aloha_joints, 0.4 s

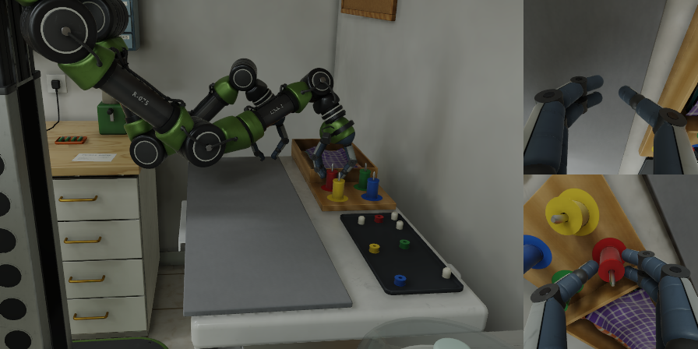R joints -24 42 72 -30 -90 -132, 687 1 63, -4 2 -100, -86 50 5, 28, tips 0 -24 146, 12 22 147, -12 22 147. L joints -15 14 123 -10 -97 -169, 530 122 80, 0 0 -100, 100 1 0, 19, tips 0 18 145, 12 -17 146, -12 -17 146. Torso joints 548. Base. Camera 342 -1245 513, 12 93 -34, 99 -12 2
[-0.260, 0.236, 2.141, -0.177, -1.691, -2.954, 0.15, 0.000, 0.018, 0.145, 0.012, -0.017, 0.146, -0.012, -0.017, 0.146, -0.427, 0.732, 1.260, -0.517, -1.576, -2.300, 0.22, 0.000, -0.024, 0.146, 0.012, 0.022, 0.147, -0.012, 0.022, 0.147, 0.548, 0.000, 0.000, 0.000]

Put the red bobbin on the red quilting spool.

[-0.260, 0.236, 2.141, -0.177, -1.691, -2.954, 0.15, 0.000, 0.018, 0.145, 0.012, -0.017, 0.146, -0.012, -0.017, 0.146, -0.428, 0.733, 1.260, -0.517, -1.577, -2.301, 0.29, 0.000, -0.028, 0.146, 0.012, 0.027, 0.147, -0.012, 0.027, 0.147, 0.548, 0.000, 0.000, 0.000]
